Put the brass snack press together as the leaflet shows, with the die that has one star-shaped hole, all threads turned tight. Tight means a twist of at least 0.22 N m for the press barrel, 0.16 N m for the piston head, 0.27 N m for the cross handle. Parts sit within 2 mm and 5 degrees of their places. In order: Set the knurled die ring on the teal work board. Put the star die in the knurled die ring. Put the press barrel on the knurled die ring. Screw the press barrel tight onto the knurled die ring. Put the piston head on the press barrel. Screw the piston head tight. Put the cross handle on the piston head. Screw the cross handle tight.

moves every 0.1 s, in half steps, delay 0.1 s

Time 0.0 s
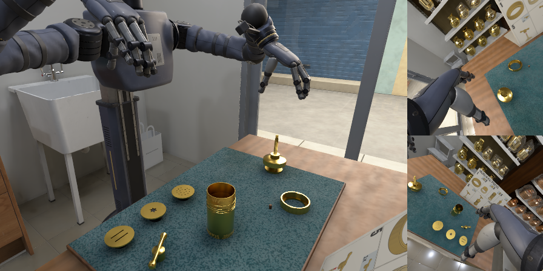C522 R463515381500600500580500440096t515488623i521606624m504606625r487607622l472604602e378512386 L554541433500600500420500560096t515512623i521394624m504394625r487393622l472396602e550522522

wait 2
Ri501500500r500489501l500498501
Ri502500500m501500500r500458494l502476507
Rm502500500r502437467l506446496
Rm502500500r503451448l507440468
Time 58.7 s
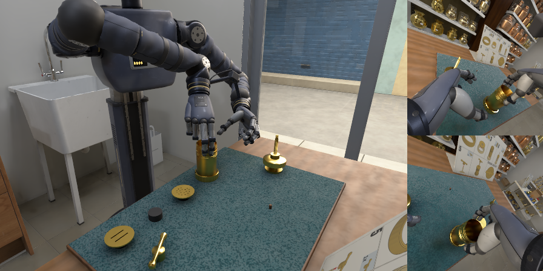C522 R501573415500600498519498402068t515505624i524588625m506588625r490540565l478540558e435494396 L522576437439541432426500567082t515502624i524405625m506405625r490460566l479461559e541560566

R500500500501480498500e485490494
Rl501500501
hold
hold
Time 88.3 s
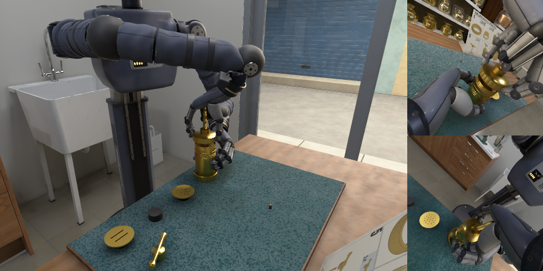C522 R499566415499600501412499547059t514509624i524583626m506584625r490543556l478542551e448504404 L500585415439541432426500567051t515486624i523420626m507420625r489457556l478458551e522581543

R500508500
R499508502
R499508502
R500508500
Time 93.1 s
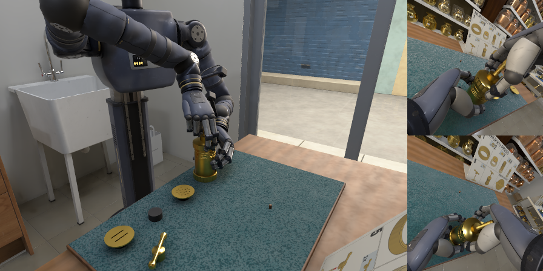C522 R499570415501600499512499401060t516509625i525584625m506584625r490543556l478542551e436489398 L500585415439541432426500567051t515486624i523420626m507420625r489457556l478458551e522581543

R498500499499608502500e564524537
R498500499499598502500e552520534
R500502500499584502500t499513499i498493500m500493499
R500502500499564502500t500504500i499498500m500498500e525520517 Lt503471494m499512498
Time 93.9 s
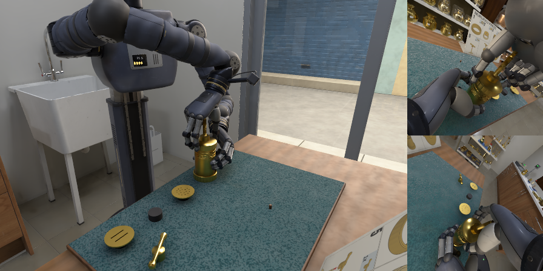C522 R499571415499600499436498423065t516506625i525586625m506586625r490543556l478542551e449493406 L500585415439541432426500567051t516486625i523420626m506420626r489457556l478458551e522581543

R498498499500424500500t500496500i499505500m500504500r500500503l500499504
R498500499500406500500t499498500r500499504l500499503
R500500500500396500500r500498507l501498505
R500498500500392500500r500499504l500500503
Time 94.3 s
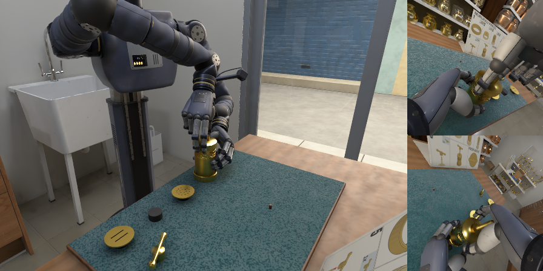C522 R499571415499600499497498400072t515503625i524591625m506590625r490541560l478540554e440487401 L500585415439541432426500567051t516486625i523420626m506420626r489457556l478458551e522581543

R500498500501392498500r500501503l500501503
R500500500501392498500r500500502l500500502
R500500500501392498500r500500502
R500500500500390500500e409490471 Lt502472494i500515498
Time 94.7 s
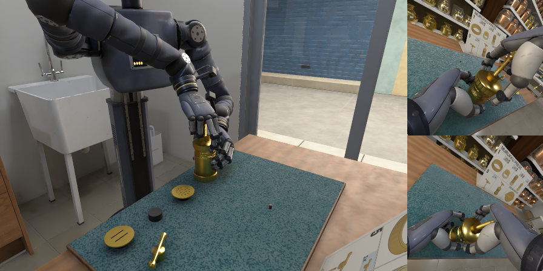C522 R499571415501600499571499430072t515503625i524591625m506590625r490541564l478540558e422485392 L500585415439541432426500567051t516486625i523420626m506420626r489457556l478458551e522581543

R500500500500394500500r500499501l501500501
R500498500503416499500e454474497
R501498498503440499500r500499501l501500501
R501500498503450499500l500499501e505458516
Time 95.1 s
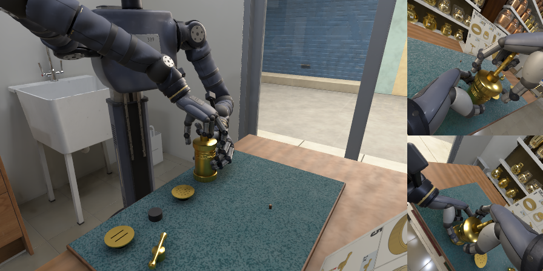C522 R499571415501600499599499487072t515503625i524591625m506590625r490540565l479540559e412480391 L500585415439541432426500567051t516486624i524420626m506420626r489457556l478458551e522581543

R500502500503450499500
R505498496499458497500e528452528
R505496496499470497500e496508495
R501498498500476500500
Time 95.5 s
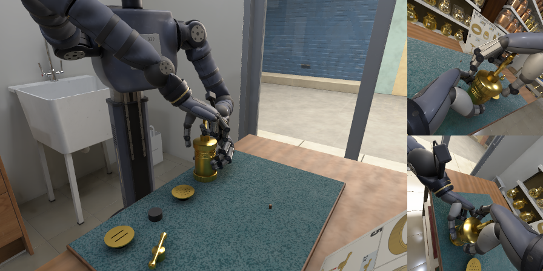C522 R500570415502600500598498518072t515503625i524591625m506590625r490540566l478539560e415473394 L500585416439540432426500567051t516486624i524420626m506420626r489457556l478458551e522581543

R497500501500476500500
R497500501500476500500
R499500502500476500500e470564475
R500500500500478500500
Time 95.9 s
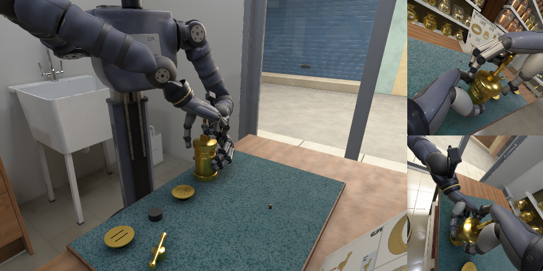C522 R499570415502600500594498535072t515503625i524591625m506590625r490540566l478539560e408486389 L500585415439541432426500567051t516486624i524420626m506420626r489457556l478458551e522581543

R500500500500478500500e485556486
R501500498500476500500
R500502500500470500500
R500500500500450500500
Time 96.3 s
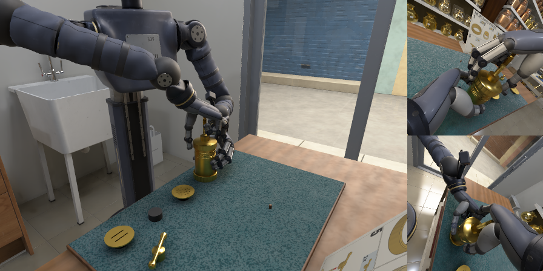C522 R499570415501600501585499552072t515503625i524591625m506590625r490540566l478539560e406496386 L500585415439541432426500567051t516486624i524420626m506420626r489457556l478458551e522581543

R500500500500428500500
R500500500500412500500
R502500501500400500500e577538517
R502500501500392500500
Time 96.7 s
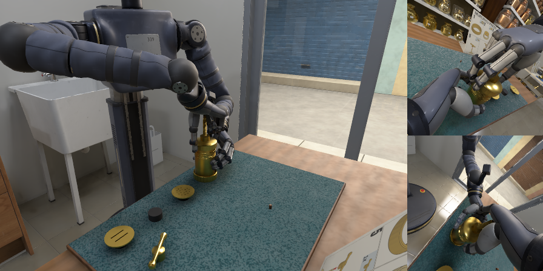C522 R499570415501600501538498592072t515503625i524591625m506590625r490540566l478539560e416508387 L500585415439541432426500567051t515486624i524420626m506420626r489457556l478458551e522580543

R502500501500390500500e605514536
R502502501499390502500
R503500499497390501500e600494551
R500500500497394501500t500507500i500494501m500495501
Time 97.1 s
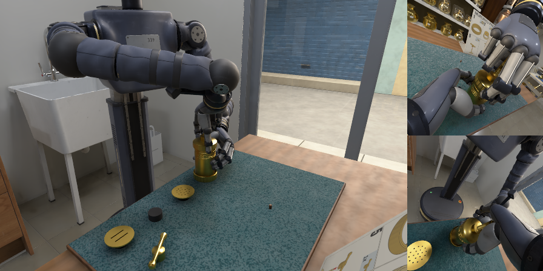C522 R499571415500600503458498591072t515503625i524591625m506590625r490540566l478539560e437510396 L500585415439541432426500567051t515486624i524421626m506420626r489457556l478458551e522581543

R500498500497406501500t500510500
R500500500497424501500i500495500m500495500e550486535
R501500498497444501500t500497500i500497500m500495500
R500500500496466500500i500497500m500495500
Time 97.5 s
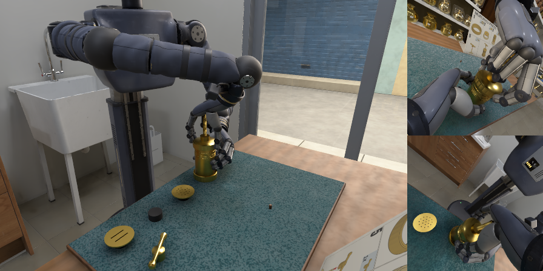C522 R499570415499600503415498553063t516507625i524585626m506585625r490540566l478539560e448508403 L500585416439541432426500567051t516486624i524421626m506420626r489457556l478458551e522581543

R498500499496486500500i500496500m501500500
R499500497t499502500i500500499m500499500
Rt500509500i500498500m500496499r500500499l501500499
R501500498t500516500i499495500m500492499r500500497l501500497
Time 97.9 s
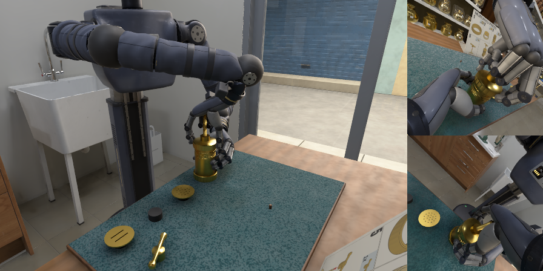C522 R499570415499600501412498548062t515506625i524584625m506584626r490540566l478539559e448508404 L500585415439541432426500567051t516486624i524421626m506420626r489457556l478458551e522581543

Rt500516499i499492500m500491498
R500500500500502500500t500516499i499491499m500490498r500500497l501501497 Lt503473494i498515497m500511498
R500502500500514500500r500500497
R500504500500532500500l501501498
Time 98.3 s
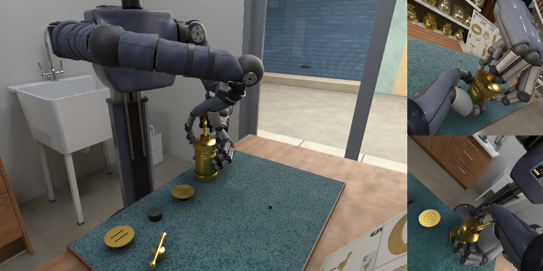C522 R499570415499600501414498551060t515508625i524582625m506583625r490540562l479540556e448508403 L500585416439541432426500567051t516486624i524421625m507420626r489457556l478458551e522581543

R500504500500556500500t501516499r500500497l500500498
R501502498500576500500e457510469
R499504497500594500500r500501497l500500498
R499504497500606500500e417504451
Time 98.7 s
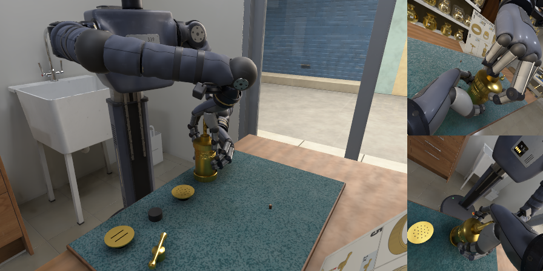C522 R499571415499600501452499588060t515508625i524583625m506583625r490540559l479540553e439510397 L500585416439541432426500567051t516486624i524420625m507420626r489457556l478458551e522581543

R499502497500610500500
R499502497501612498500t502516499r500501499l500501499e399494455
R499504497501612498500
R497502496501610498500e403476470
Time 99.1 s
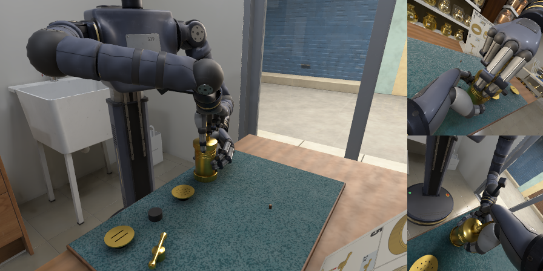C522 R500571415500600501532499595060t515508625i524583625m506583625r490541557l478541552e418509388 L500585415439541432426500567051t516486624i524420625m507420626r489457556l478458551e522580543

R496502498501600498500r500501499l500501499
R498502499500590500500e446438492
R498502499500578500500
R498502499500560500500e494428508
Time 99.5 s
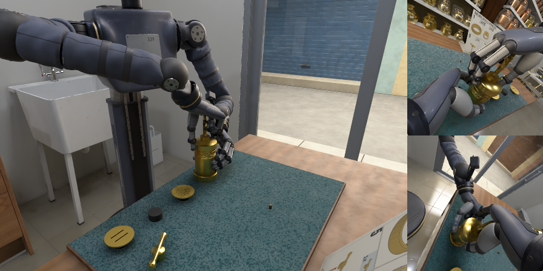C522 R500571415501600501584499554060t515508625i524583625m506583625r490542556l478542551e407497386 L500585415439541432426500567051t516486624i524420625m507420626r489457556l478458551e522581543

R498502499500548500500
R498502499498544499500
R496502500498542499500e519436521
R496504500500542500500e511474510
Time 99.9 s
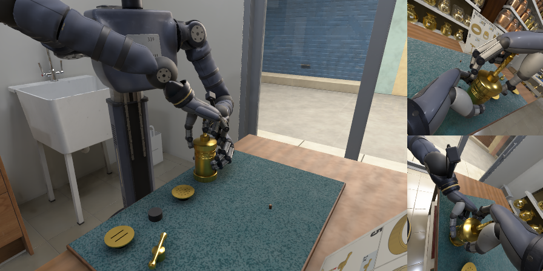C522 R500571415502600500597498522060t516508625i524583625m506583625r490542556l478542551e409482390 L500585415439541432426500567051t516486624i524420625m507420626r489457556l478458551e522581543

R496504500502546501500e492518494
R497504501500552500500e481556481
R498502499500556500500e485574481
R498502499499562502500
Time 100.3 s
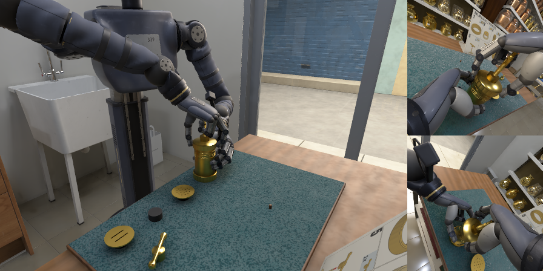C522 R499571415502600500599498485060t515508625i524583625m506584625r490542556l478542551e407491387 L500585415439541432426500567051t516486624i524420625m507420626r489457556l478458551e522581543

R498502499499580502500
R500502500500600500500
R500502500500610500500
R499502502499612502500e598520528
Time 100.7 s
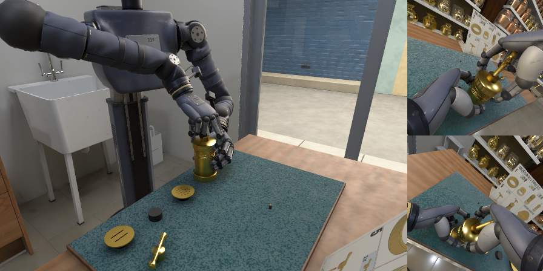C522 R499571415502600500567499425060t516508625i524583625m506583625r490542556l478542551e419498389 L500585415439541432426500567051t516486624i524420625m507420626r489457556l478458551e522581543

R499502502498610504500e603506540
R499502502498610504500
R499502502499610502500e580528541
R499502502499608502500e572508544
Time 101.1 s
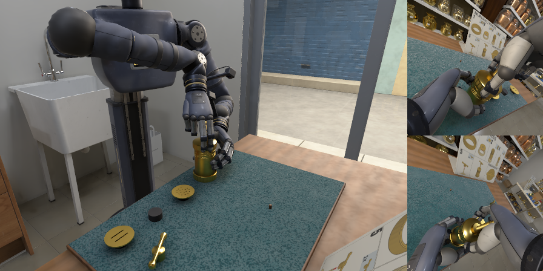C522 R499571414501600499490499400060t516508625i524583625m506583625r490542556l478542551e438502396 L500585415439541432426500567051t516486624i524420625m507420626r489457556l478458551e522581543

R499502502501598503500e564480546
R499500502501584503500t500511500i500494500m500493500r500501500e550466542
R499500502501564503500t500503500i500498500m500498500r500501500e535474532
R499500502500540500500t500499500i500501500m500501500r500499500e521482520
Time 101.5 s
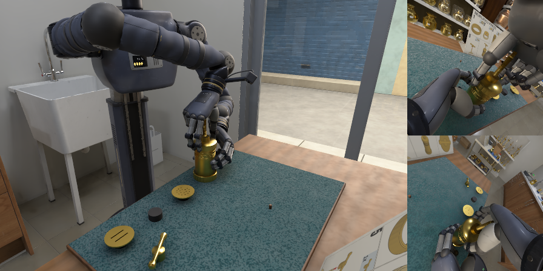C522 R499571414499600499433498425061t515507625i524583625m506583625r490543556l478542551e449497405 L500585415439541432426500567051t516486624i524420625m507420626r489457556l478458551e522581543

R499500502500504500500t500498500i500503500m500502500r500499500
R499500502502470501500t500497500i499504500m500503500
R500500500500442500500t500496500i499505500m500505500e482474491
R500498500500422500500i500505500m500505500r500498503l500499501e468476479
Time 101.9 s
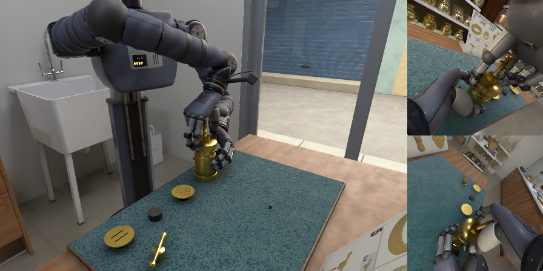C522 R499571415500600499447499415069t516504625i524587625m506587625r490542556l478542551e448493405 L500585415439541432426500567051t516486624i524420625m507420626r489457556l478458551e522581543

R499498502500406500500t500499500r500499506l501498505
R498500499500396500500m500502500l500498504
R498500499500392500500r500500503l501499506e432468465
R500498500500392500500r500500502
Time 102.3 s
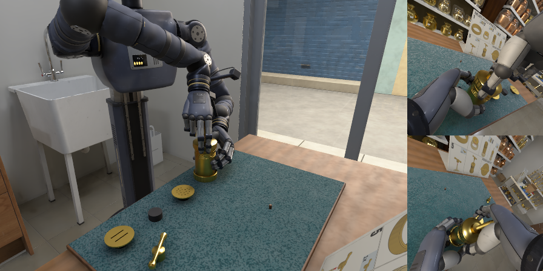C522 R499571415500600499520499402073t516503625i524590625m506591625r491540562l478540556e436487398 L500585415439541432426500567051t516486624i524420625m507420626r489457556l478458551e522581543

R500498500501392498500r500500502l501500503e413478464
R500500500501390498500r500500502
R497500501500390500500r500500502e413486473
R498500499500396500500r499500502l500500501
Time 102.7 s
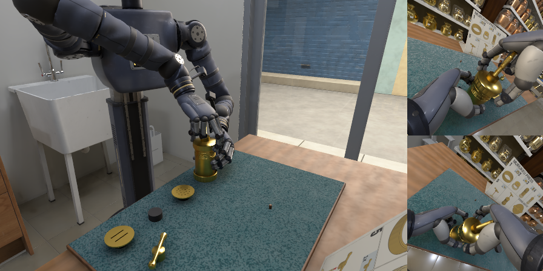C522 R499571415500600499586499448073t515503625i524590625m506591625r491540565l479539559e417484391 L500585415439541432426500567051t516486624i524420625m507420626r489457556l478458551e522581543

R501498498503416499500e458472499
R501500498503436499500r500500501
R502500501503444499500e517438529
R503498499501450498500e539428543
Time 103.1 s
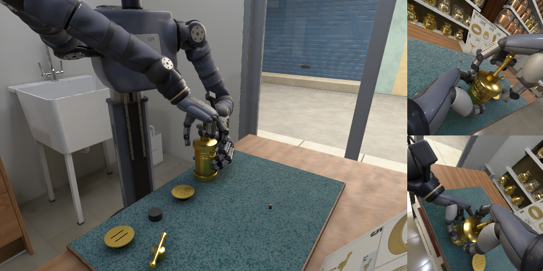C522 R499571415501600500600499501073t515503625i524590625m506591625r490540566l479539560e414475394 L500585415439541432426500567051t516486624i524420625m507420626r489457556l478458551e522581543

R505496496499464497500e510480512
R502498496500474500500e474538476
R496500498502478501500
R498500499500478500500
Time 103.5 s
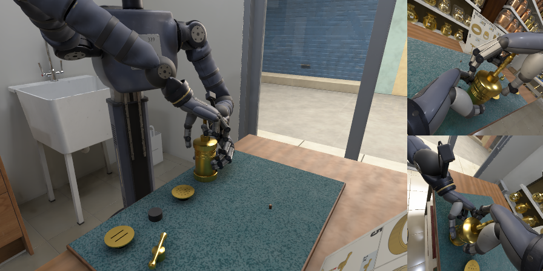C522 R499571415501600500597499523073t515503625i524591625m506591625r490540566l479539560e412477392 L500585415439541432426500567051t516486624i524421625m507420626r489457556l478458551e522581543

R499500502500478500500
R501500503500478500500
R500500500500480500500e478554482
R498500499500480500500
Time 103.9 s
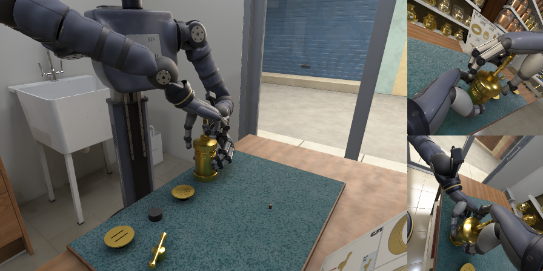C522 R499571415501600500592499539073t515503625i524591625m506591625r490540566l479539560e407489388 L500585416439541432426500567051t516486624i524420625m507420626r489457556l478458551e522581543

R499500497500480500500
R500500500500478500500e493544492
R502500501500456500500e496578491 Lt502472494m500512497
R500500500500428500500e517602498 Le500500500
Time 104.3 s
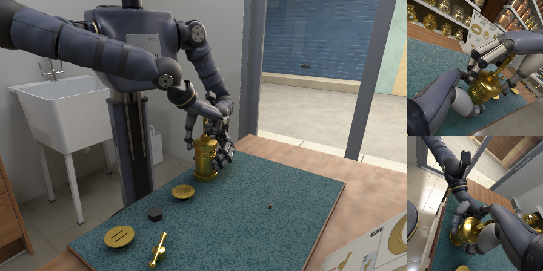C522 R499571415501600500581499558073t515503625i524591625m506591625r490540566l479539560e406501386 L500585416439541432426500567051t516486624i524420625m507420626r489457556l478458551e522581543

R499502497502408501500
R500502500500396500500
R503500504500390500500e598522528
R501500503500390500500
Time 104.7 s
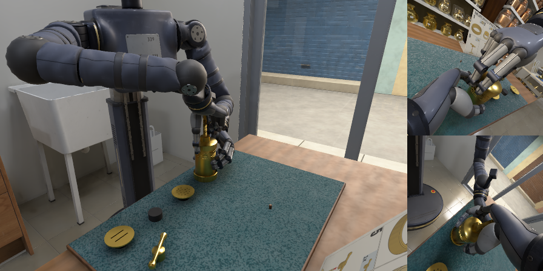C522 R499571415501600501520499598073t515503625i524591625m506591625r490540566l479539560e420514389 L500585415439541432426500567051t515486624i524421625m507420626r489457556l478458551e522580543

R502500501500390500500e606492543
R500500500497390501500e601478548
R502498501497394501500t500506500i500495500m500493500
R501498498497404501500t500511500m500490500e569486545
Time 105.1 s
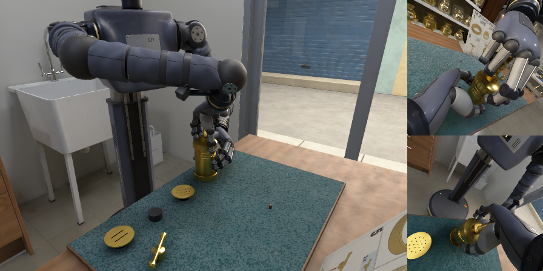C522 R499571415500600503443498582070t516504625i524589625m506589625r490540566l479539560e440512398 L500585416439541432426500567051t516486624i524421625m507420626r489457556l478458551e522581543

R501498498496422503500i500495500m500495500
R500498500495444502500t499498500i500495500
R500498500496464500500t499499500i500499500
Rt499506500i500498500m500496499r500500499l500500499
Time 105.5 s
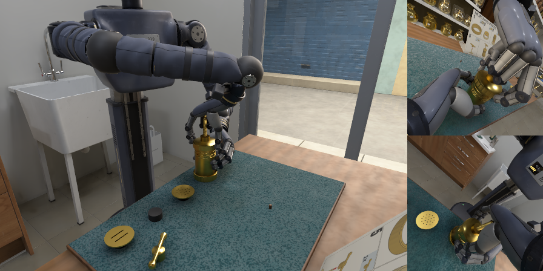C522 R499571415499600502413498549064t516505625i524584625m506585626r490540566l479539560e448510403 L500585416439541432426500567051t516486624i524421625m507420626r489457556l478458551e522581543

R499500497497496501500t500515499i499496500m500493499r500500497l500500497
Rt500518499i499493500m500491499
R500500500i499493500r500500497l501500497
R500500500500506500500t500517499i500492500m500490499r500500497
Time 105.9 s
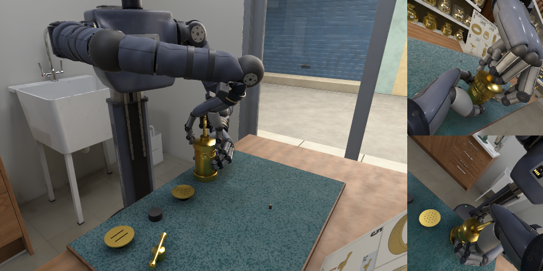C522 R499571415498600501412498548060t516508625i524583625m506584625r490540563l479540557e448510404 L500585415439541432426500567051t516486624i524421625m507420626r489457556l478458551e522581543

R500502500500520500500r500500497l501501498e494500495
R500504500500542500500m500491498r500500497l500500498
R500504500498564499500r500500497l500500498
R498504499499584497500e446508461
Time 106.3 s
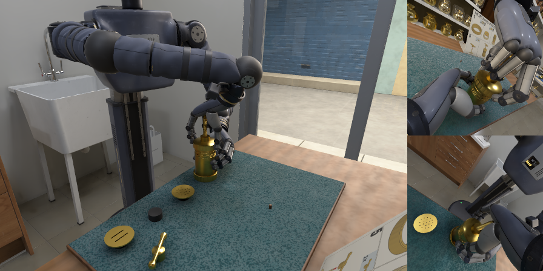C522 R499571415498600501430498571060t515508625i524583626m507583625r491540559l479540554e444511401 L500585416439541432426500567051t516486624i524421625m507420626r489457556l478458551e522581543

R498504499501600498500t502516499r499501498l500501498
R499504497500608500500e415504452
R499504497500610500500
R499504497501612498500m499491499r500501499l500501499e396498458
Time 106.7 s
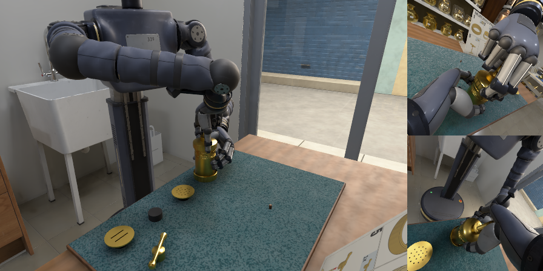C522 R499571415499600501499499600060t515508625i524583626m507584625r490541557l478541552e427512391 L500585416439541432426500567051t516486624i524421625m507420626r489457556l478458551e522581543

R499504497501612498500
R499504497500606500500e409476476
R499502497498596499500r500501499e430454484 Le500502500
R499504497498588499500e452432493
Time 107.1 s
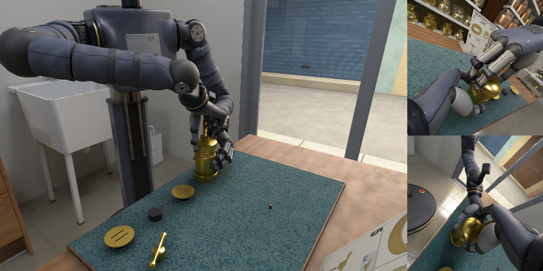C522 R500571415500600501570499572060t516509625i524583626m506584625r490542556l478542551e409506386 L500585415439541432426500567051t516486624i524420625m507420626r489457556l478458551e522580543

R498504499501574498500
R496502498501560498500
R496504498500552500500
R498504499499550502500e509452509
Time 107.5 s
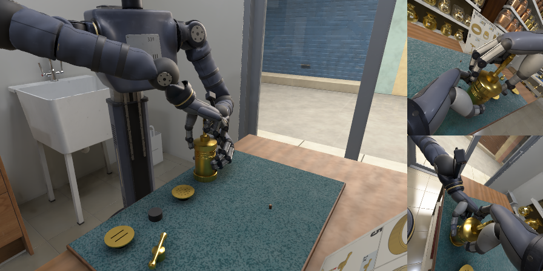C522 R500571415501600501595498531060t517509625i524584626m506584625r490542556l478542551e405493387 L500585415439541432426500567051t515486624i524420625m507420626r489457556l478458551e522581543

R497504501499552502500e497490501
R497504501500558500500e488540492
R496504498498564499500e494566490
R496504498497570501500
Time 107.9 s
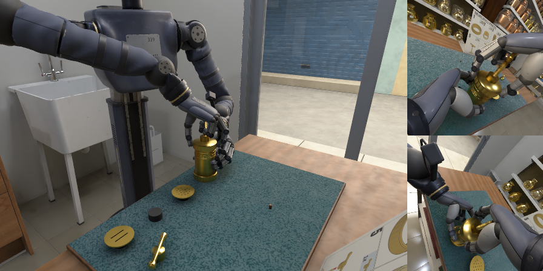C522 R499571415501600500599499489060t516509625i524584626m506584625r490542556l478542551e404497386 L500585415439541432426500567051t515486624i524421625m507420626r489457556l478458551e522580543

R498504499499586502500
R500504500500602500500
R500502500500610500500e590524522
R498502499499610502500 Le502504501
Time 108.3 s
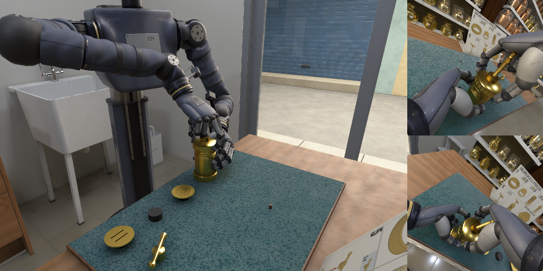C522 R499571415502600500568499427060t517509625i524584626m506584625r490542556l478542551e417504388 L500585415439541432426500567051t516486624i524421625m507420626r489457556l478458551e522581543

R500502500499610502500
R500502500499612502500e596522541
R497502501498610504500e592490548 Le502500501
R499502502498608504500e587454554
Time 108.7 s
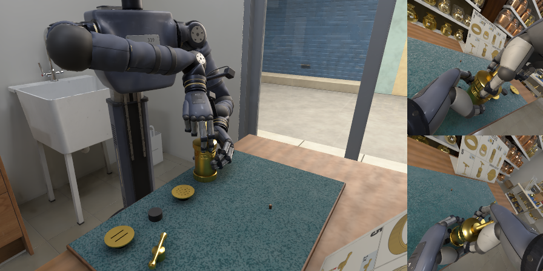C522 R499571415501600499492499400060t517508625i524583626m506583625r490542556l478542551e437506396 L500585415439541432426500567051t516486624i524421625m507420626r489457556l478458551e522581543

R500502500499600502500e569448549
R500502500500586500500t499512499i499494499m500494499r500501500e550462542
R498502499500564500500t500504500i500498500m500498500r500501500e535474532
R499500502500540500500t500499500i500501500m500501500r500499500e521484520
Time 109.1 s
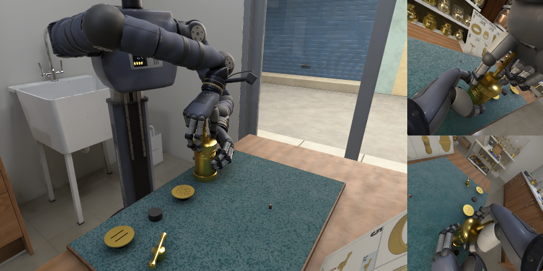C522 R499571415499600499434499425061t517507625i524583625m506583625r490543556l478542551e448497405 L500585415439541432426500567051t516486624i524421625m507420626r489457556l478458551e522581543

R500500500502506501500t501498500i500503500m500502500r500499500
R500500500502474501500t500497500i500504500m500503500
R498498499500446500500t500496500i500504500m500504500e486474493
R500498500500424500500t499497500i500505500m500505500r500500503l500499501 Lt503472494m499512497
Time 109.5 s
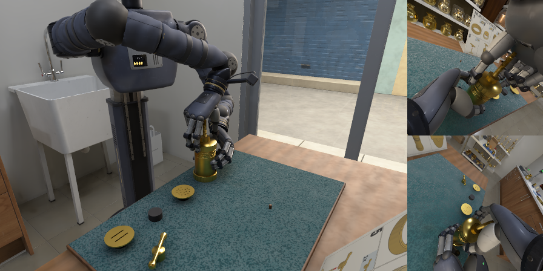C522 R499571415499600499445499416068t517504625i525588626m506587625r490542556l478542551e448494405 L500585415439541432426500567051t516486624i524421625m507420626r489457556l478458551e522581543

R500498500500406500500t499499500r500499504l501498505e457478471
R500500500500396500500t498500500i499502500r500499507l500499504
R500500500501392498500l500499502
R499498502501392498500r500499504l500500502e421474461
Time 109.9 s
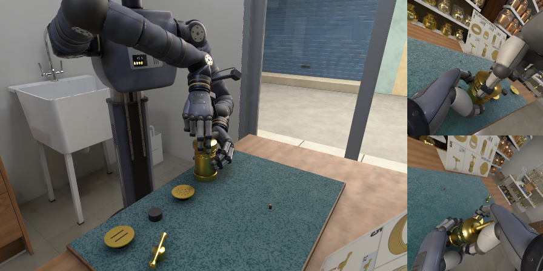C522 R499571415500600499518499402073t515503625i524591625m506590625r490541563l478540555e436489397 L500585415439541432426500567051t516486624i524421625m507420626r489457556l478458551e522580543

R497498501500392500500r500500502l500500503e415474465
R500500500500390500500r500500502e409482467
R500500500501390498500e409488471
R500498500501394498500l501500501
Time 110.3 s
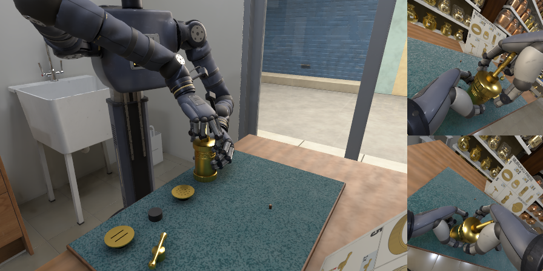C522 R499571415500600499584499446073t515503625i524591625m506590625r490540566l478540558e418484391 L500585415439541432426500567051t516486624i524421625m507420626r489457556l478458551e522580543

R500498500501414498500l501499501e454472497
R501498498503436499500
R501500498503444499500
R503500499501448498500
